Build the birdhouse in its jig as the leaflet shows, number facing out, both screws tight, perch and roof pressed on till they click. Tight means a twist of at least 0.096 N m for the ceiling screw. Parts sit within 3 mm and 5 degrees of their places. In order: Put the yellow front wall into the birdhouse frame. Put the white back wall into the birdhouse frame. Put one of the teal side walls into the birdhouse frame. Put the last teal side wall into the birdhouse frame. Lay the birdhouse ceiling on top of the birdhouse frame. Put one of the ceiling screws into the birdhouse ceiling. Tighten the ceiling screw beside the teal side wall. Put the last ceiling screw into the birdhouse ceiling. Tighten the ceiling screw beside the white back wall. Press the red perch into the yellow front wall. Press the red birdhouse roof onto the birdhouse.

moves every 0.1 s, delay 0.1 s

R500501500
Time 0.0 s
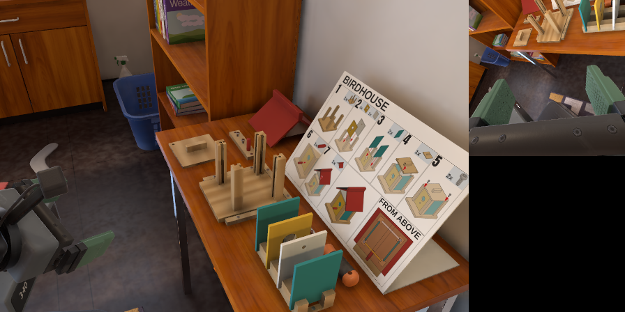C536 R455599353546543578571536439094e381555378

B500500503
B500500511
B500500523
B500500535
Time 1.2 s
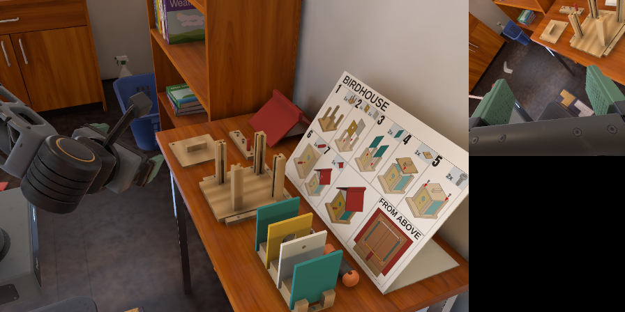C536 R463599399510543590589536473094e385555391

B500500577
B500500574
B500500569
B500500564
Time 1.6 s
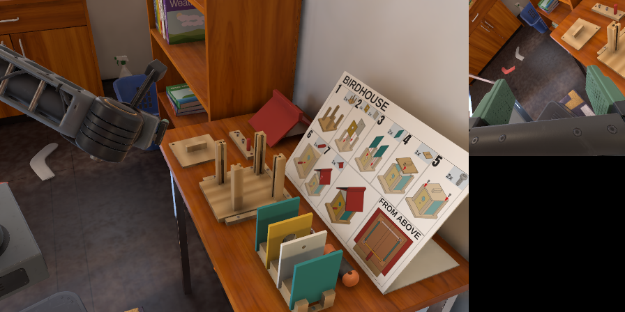C536 R459599421492543590593536491094e385555397

B500500556
B500500548
R501501499 B500500538
B500500527
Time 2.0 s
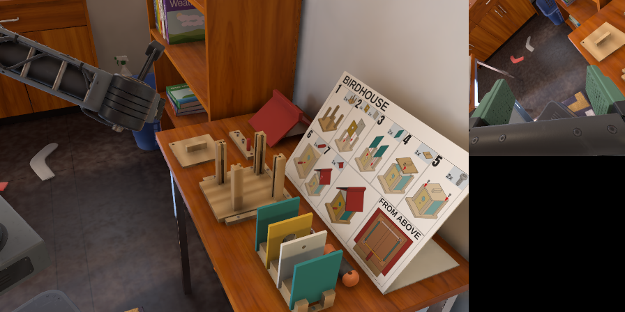C536 R454599438477543587593536507094e384555402

B500500517
R500501499
hold
hold
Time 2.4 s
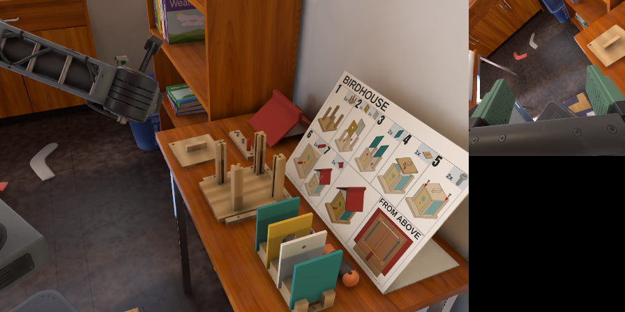C536 R452599442473543586593536511094e384555404

hold
B500500500
B503500500
B512500501
B524500502
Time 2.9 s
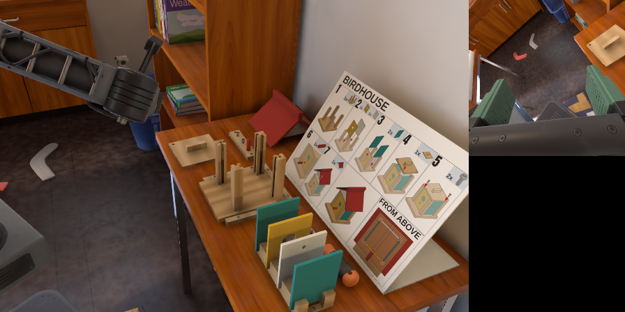C536 R452598442474543586593536511094e384555404

B536500503
B545500503
B553500503
B558500504
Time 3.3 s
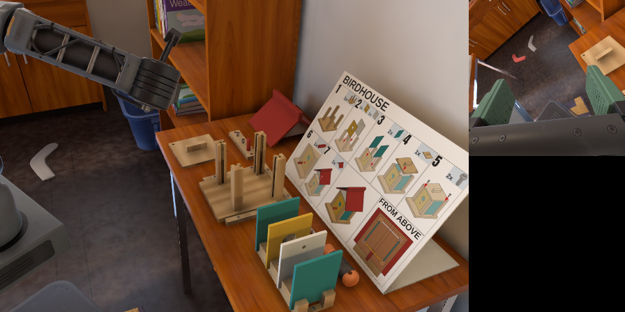C536 R463599456473543586593536511094e397555421

B562500505
B564500505
B564500505
B560500504
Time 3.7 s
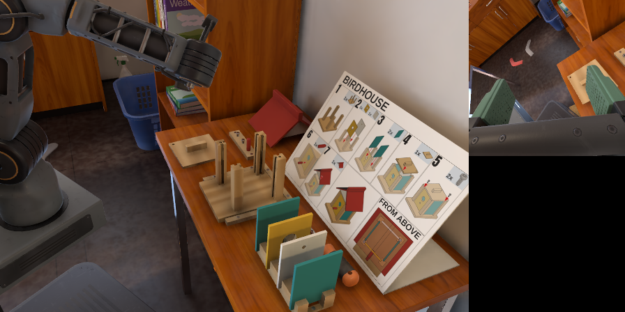C536 R477599476472543586593536512094e410555438

B554500504
B546500502
B536500502
B525500502
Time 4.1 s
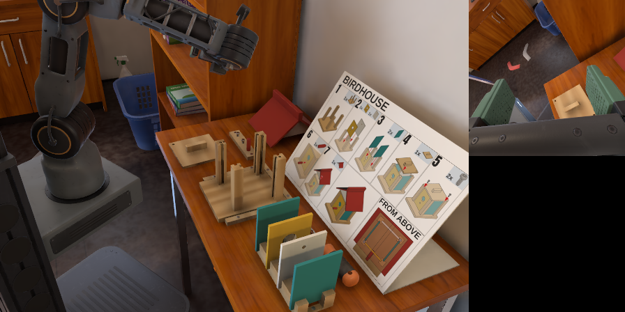C536 R492599497471543585592536513094e421554457

B514500501
B504500497
B500500486
B499500471
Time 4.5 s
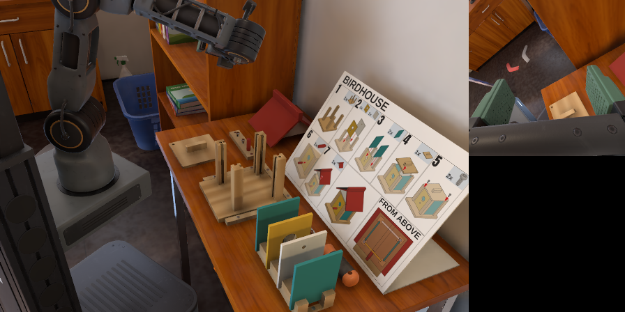C536 R496599503471543585592536513094e425554462

R500501498 B499500456
B499500445
B500500437
R499501497 B500500431
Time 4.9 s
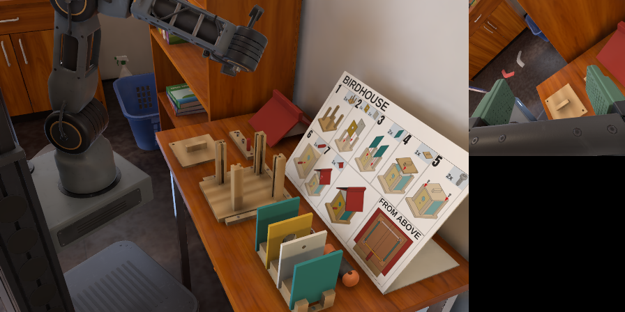C536 R501599490482543588593536502094e426554459

B499500428
B499500430
B499500435
B499500441
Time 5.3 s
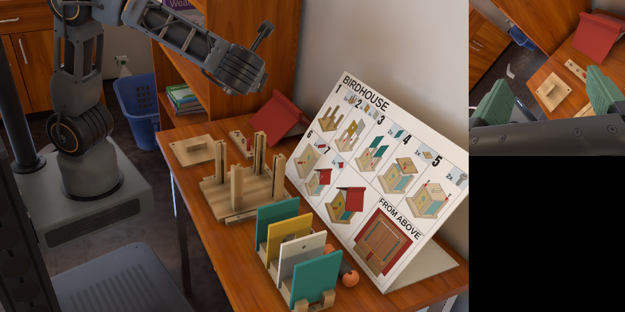C536 R507599467501543590592536482094e427554452

B500500450
B500500463
R499501500 B500500476
hold
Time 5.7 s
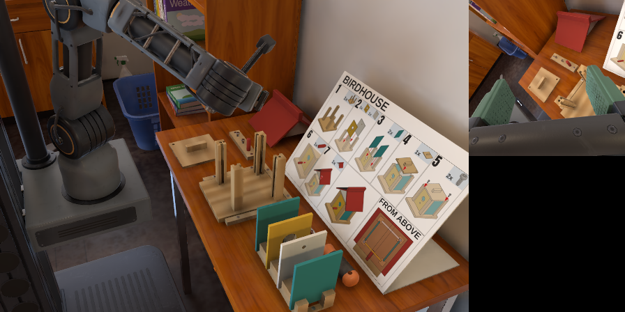C536 R508599449516543589587536467094e426554447

R499501501
hold
hold
R498501498
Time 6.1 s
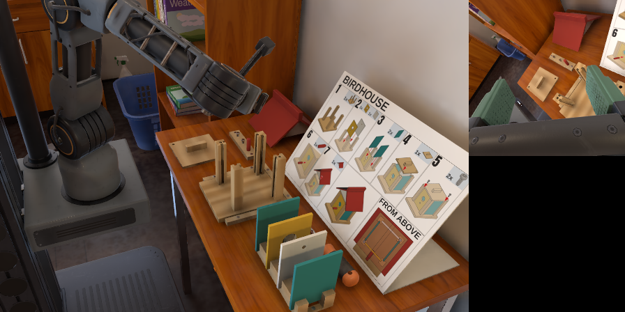C536 R508599448516543589587536466094e426554447

hold
hold
hold
R501504495499501500460
R505508489497503500460
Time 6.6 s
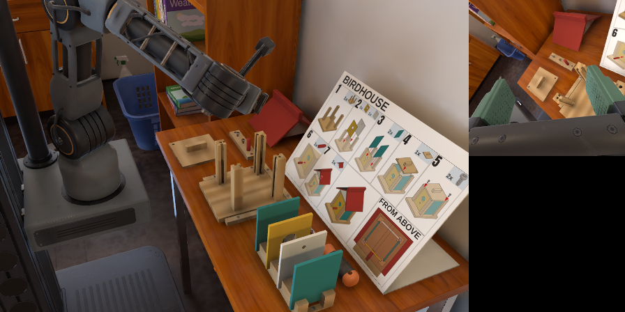C536 R508599448517543589587536466094e426554447

R510512481495505500460
R514516474493507500500
R518521468491509500460
R520523463489510501460
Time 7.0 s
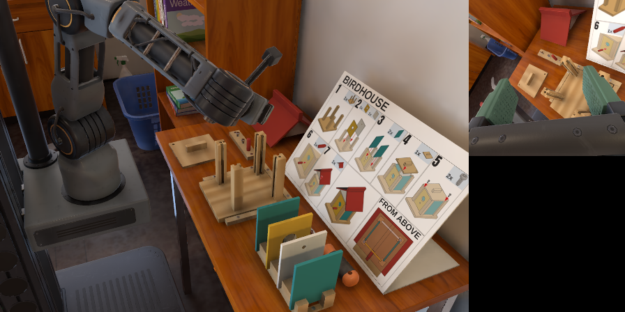C536 R514605439524551583584532456077e431556443

R520523462487511503460
R521524461485513504466
R521524460483515505500
R521524459482516507500
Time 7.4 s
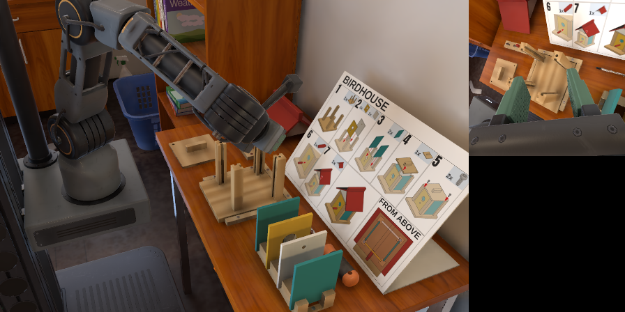C536 R522613425533565568575526439046e436558439

R521524458480518509500
R520524459478519510500
R517522464481516509500
R513520470484514507500
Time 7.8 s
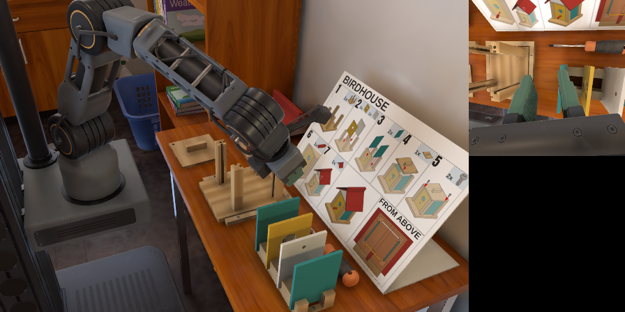C536 R532624407537585537553513416030e442561435

R509516478488510505500
R505512487492506503500
R502509493496504502500
R499505498
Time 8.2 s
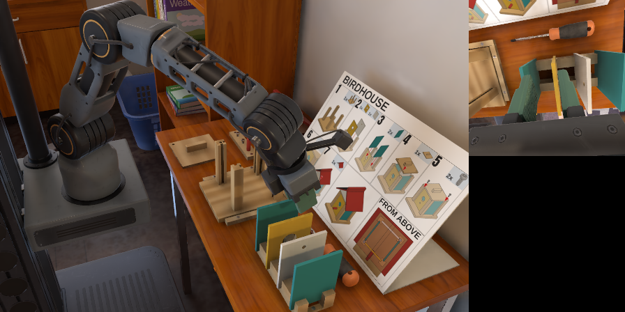C536 R537631397533593515539501408030e447564434

R498502499
hold
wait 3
R497502499
hold
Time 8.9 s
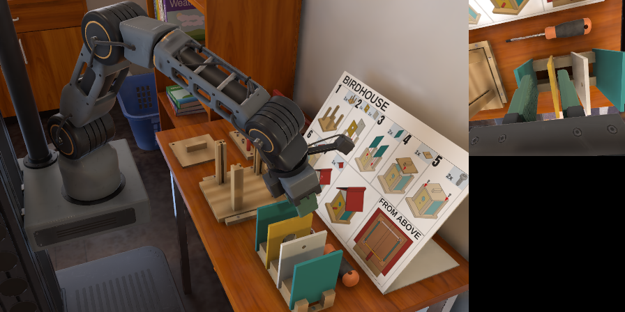C536 R537632397532594514538500407030e447565434

hold
hold
R496507498
R495515495499500500500
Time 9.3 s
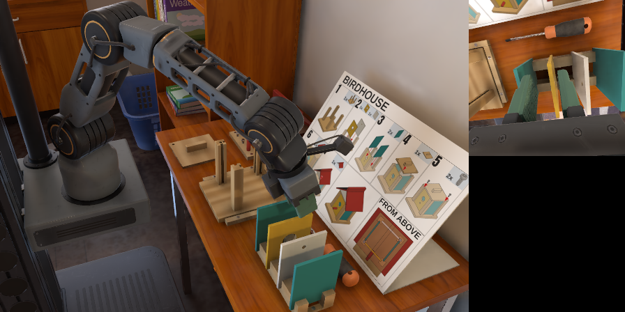C536 R537632396533594514538500407030e447565434

R495522494499500501500
R496526496
R497522498
R498514499
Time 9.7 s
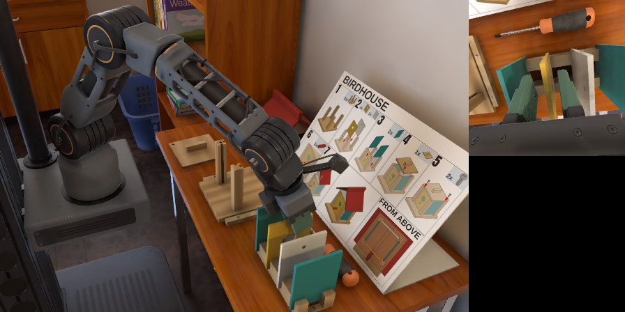C536 R535642395532594513538500407030e448566432

R498506499
hold
hold
R499501500500500500470
hold
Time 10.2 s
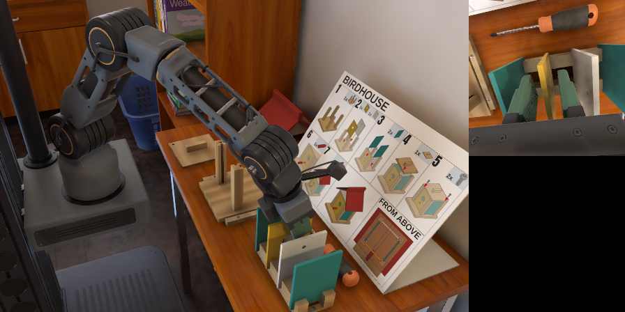C536 R535644394532594513538500407030e449567432

hold
hold
hold
hold
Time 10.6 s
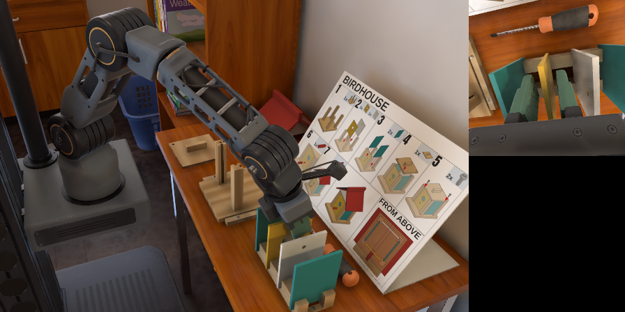C536 R535644395532594513538500407022e449567432

hold
hold
hold
hold
R498494499
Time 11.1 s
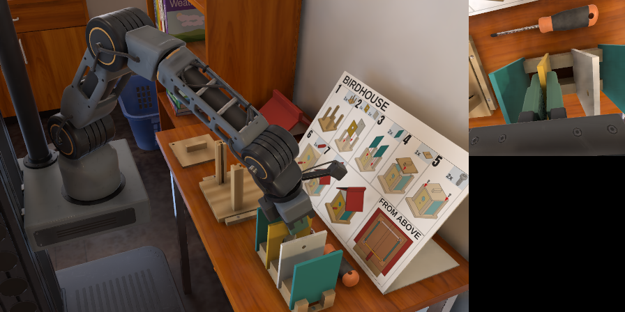C536 R535644395532594513538500407005e449567432

R498486499
R498474499
R498465499
R498457500
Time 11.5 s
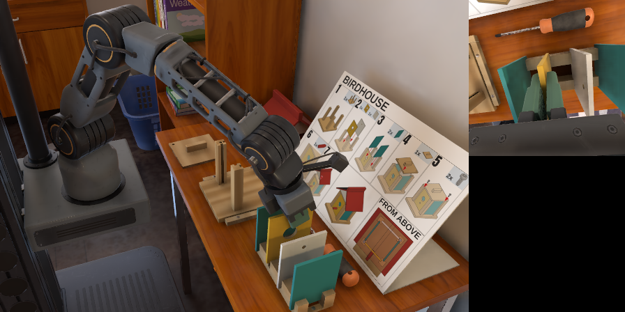C536 R535638395532594513538500407005e448565433

R498453500500499500500
R496456503500497500500
R494461507500494500500
R489471515500488500500
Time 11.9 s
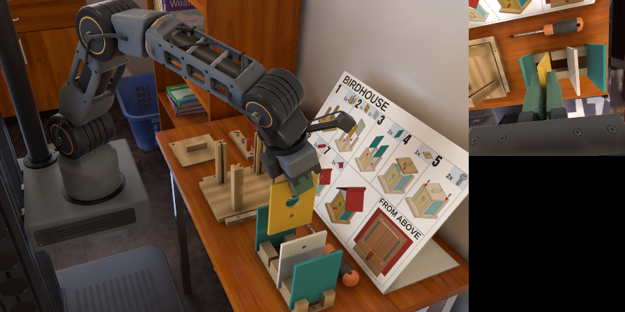C536 R535618395531594513539499408005e444563435

R485481522500482501500
R480490530500476501500
R476497535500471501500
R474500537500469501500
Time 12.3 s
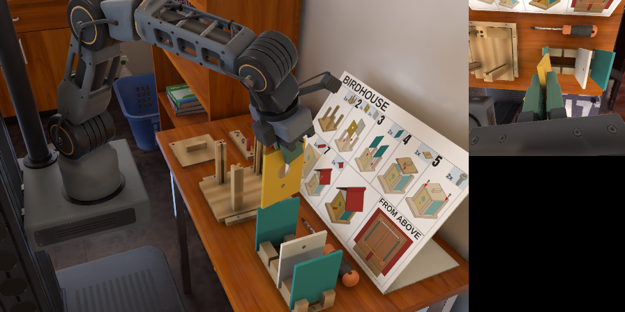C536 R528608407525594521566499425005e437558441

R474502539500469501500
R474502539500469501500
R473502538500468501500
R473502538499467500500
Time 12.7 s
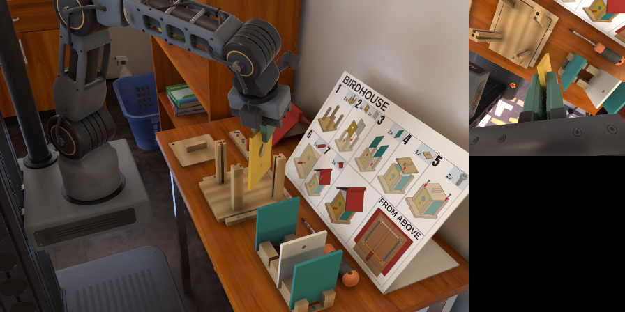C536 R518608422514595529591500458005e432555446

R474502537499468500500
R475503536499470501500
R476504533500471501500
R479505528500475500500
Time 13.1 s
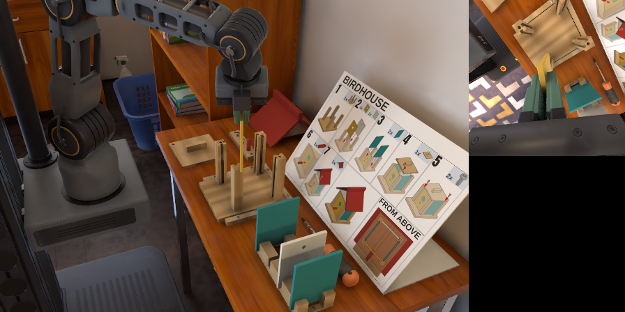C536 R506609441497595530599500510005e422553454

R483506522500481500500
R488506515500487500500
R492506509500491500500
R496505503
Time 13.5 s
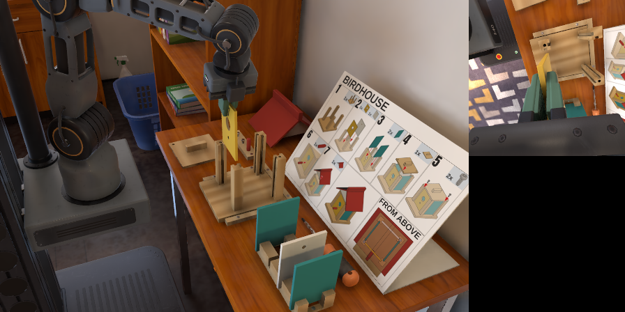C536 R500611450490595528593500536005e418552456

R498504500
hold
hold
hold
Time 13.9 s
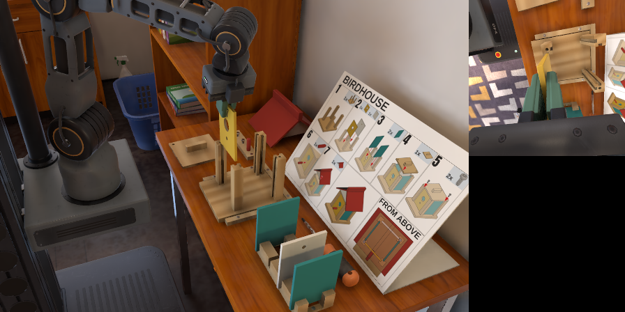C536 R500612450489595528593500538005e418552456

hold
hold
R498500498
hold
R499500498
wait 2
R498501499
R499503499
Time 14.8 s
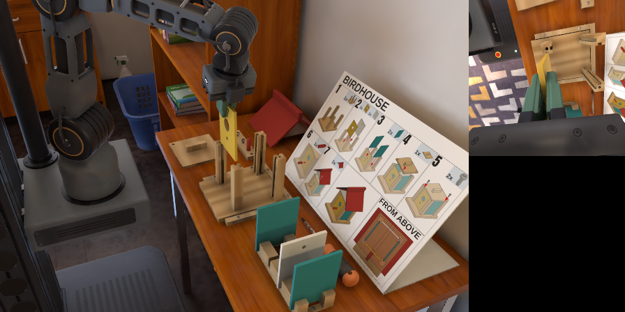C536 R500612450489595528593500538005e418552456

R499504499499500501500
R499505499
R499505499
R498504499
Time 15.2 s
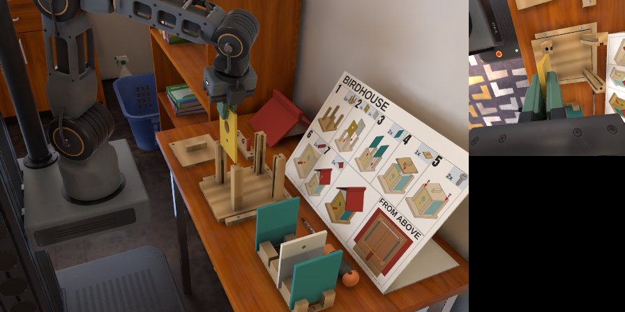C536 R500614450488596527593501538005e419552455

R498503500
R498503500502500500500
R499503498503500501500
R499504496503500502500
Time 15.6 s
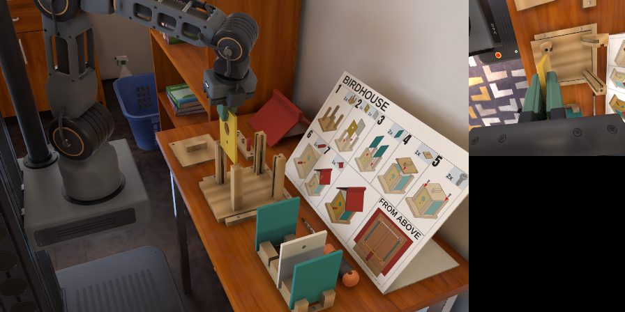C536 R500615450487595529593501538005e420552455

R500505496503500501500
R499504497
R499504497501500500500
R499503498
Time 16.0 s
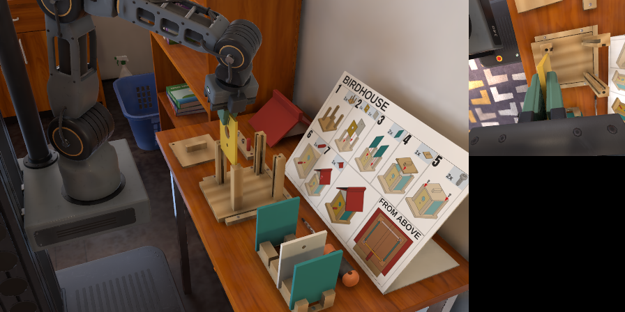C536 R500617449486594531593501538005e421553455

hold
hold
R498504499
R498509499
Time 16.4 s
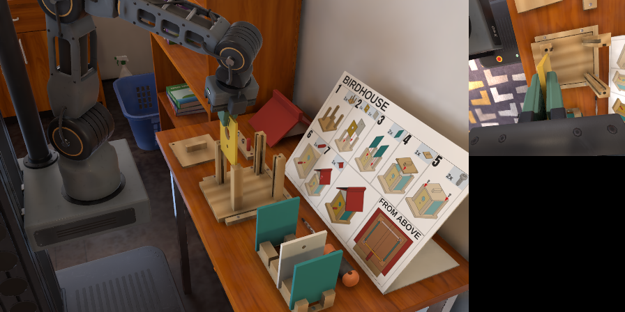C536 R500617449486594532593501538005e422553454

R499515499
R499519498
R499523498
R498526499
